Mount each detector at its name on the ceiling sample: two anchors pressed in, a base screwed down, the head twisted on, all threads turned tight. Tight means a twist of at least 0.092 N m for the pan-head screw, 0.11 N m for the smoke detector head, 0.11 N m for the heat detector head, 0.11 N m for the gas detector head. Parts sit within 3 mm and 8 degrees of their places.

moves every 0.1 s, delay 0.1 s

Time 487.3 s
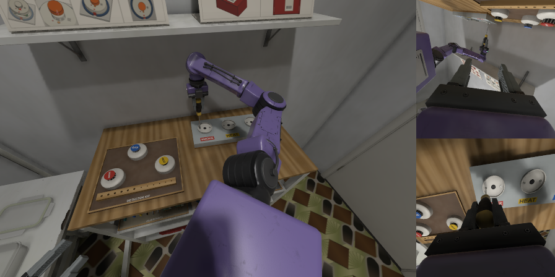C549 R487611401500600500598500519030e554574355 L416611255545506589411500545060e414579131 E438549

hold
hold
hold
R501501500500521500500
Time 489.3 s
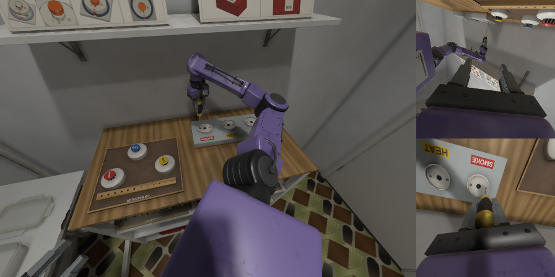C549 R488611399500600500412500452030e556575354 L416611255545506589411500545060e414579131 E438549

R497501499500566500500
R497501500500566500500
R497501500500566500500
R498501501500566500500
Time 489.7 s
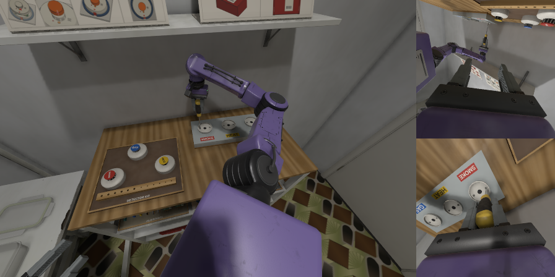C549 R487611399500600500404500526030e556574354 L416611255545506589411500545060e414579131 E438549

R498501501500561500500
R499500501500539501500
R500498500500511501500
R501498499500478500500
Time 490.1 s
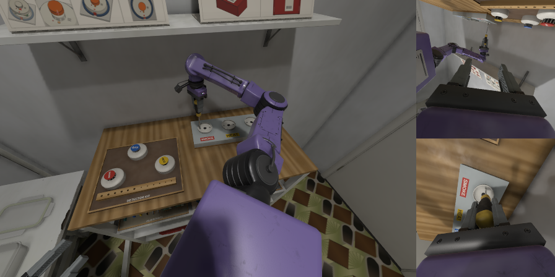C549 R486611399500600500436500577030e555574355 L416611255545506589411500545060e415579131 E438549

R502498499500455500500
R502499499500442500500
R503499499500438500500
R503499499500437500500
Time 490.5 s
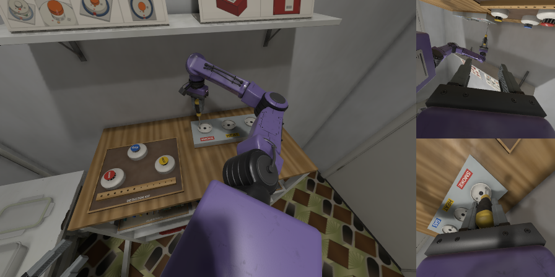C549 R487611399500600500408499539030e556574354 L416611255545506589411500545060e415579131 E438549

R503499500500436499500
R502500500500436499500
R502500501500436500500
R502499501500437500500
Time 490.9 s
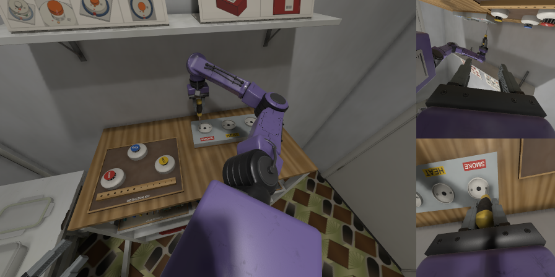C549 R488610399500600500406500467030e556575354 L416611255545506589411500545060e414579131 E438549

R502499502500437500500
R502499502500436500500
R501500502500436500500
R500500502500436500500
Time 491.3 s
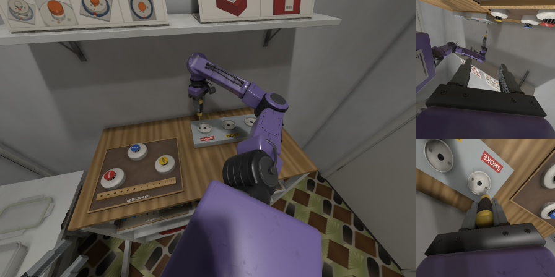C549 R488610399500600500452500412030e556575354 L416611255545506589411500545060e414579131 E438549

R500500502501437500500
R500499502501436500500
R500500502501436500500
R499499502500436500500
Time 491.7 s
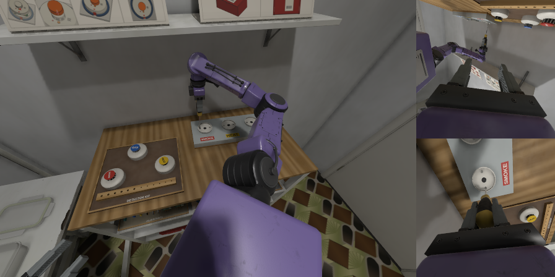C549 R488610400500600500524500403030e556575354 L416611255545506589411500545060e415579131 E438549

R498500502500440500500
R499501502500457500500
R499503501500479500500
R500503500500507500500
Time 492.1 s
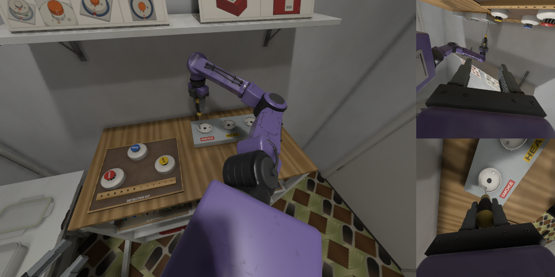C549 R488611401500600500576500435030e555575354 L416611255545506589411500545060e415579131 E438549

R501502499500528500500
R501501498500540500500
R501501498500545500500
R501501498500546500500
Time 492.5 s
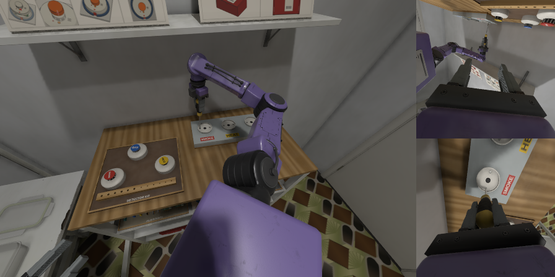C549 R488611401500600501555500416030e556575354 L416611255545506589411500545060e414579131 E438549

R501501498500544500500
R501501499500532500500
hold
hold
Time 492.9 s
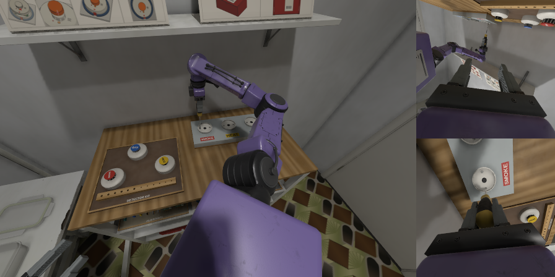C549 R488611400500600501512501401030e556575354 L416611255545506589411500545060e414579131 E438549

hold
R500501500
hold
R500501500500510500500
R500501499499529500500
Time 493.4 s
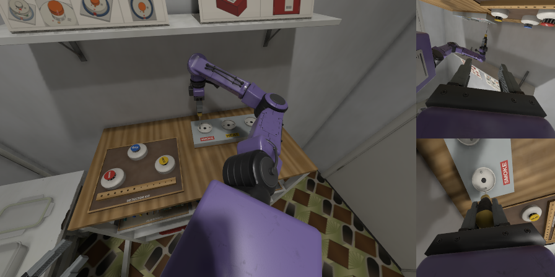C549 R488611400500600501509501400030e556575354 L416611255545506589411500545060e414579131 E438549

R500501498499547501500
R500501498500557500500
R499501497500561500500
R499501498500561500500
